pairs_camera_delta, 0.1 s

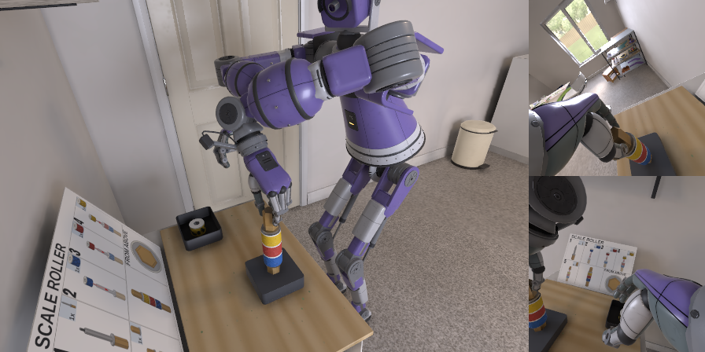R -67 -39 798, 11 99 10, -94 14 -32, 58, tips 15 10 124, 24 83 125, 6 83 125, -10 40 66. L 10 83 628, 6 86 51, -62 -37 69, 15, tips 16 -26 124, 15 -68 125, 6 -43 74, -10 -40 66. Base. Camera 607, -7 -86 -51

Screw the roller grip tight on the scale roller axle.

R: position x=+0 y=+0 z=+0 rotation rx=+0.0 ry=+0.0 rz=+0.0 grip=+1 thumb thumb_x=+0 thumb_y=-1 thumb_z=+0 index index_x=+0 index_y=+0 index_z=+0 middle middle_x=+0 middle_y=+1 middle_z=+0 ring ring_x=+0 ring_y=+0 ring_z=-1 | L: position x=+0 y=+0 z=+1 rotation rx=-0.4 ry=-5.1 rz=-3.1 grip=-2 thumb thumb_x=+0 thumb_y=-4 thumb_z=-1 index index_x=+0 index_y=+4 index_z=-1 middle middle_x=+0 middle_y=+0 middle_z=-1 ring ring_x=+0 ring_y=+0 ring_z=-1 | base forward=+0 left=+0 turn_left=+0.0
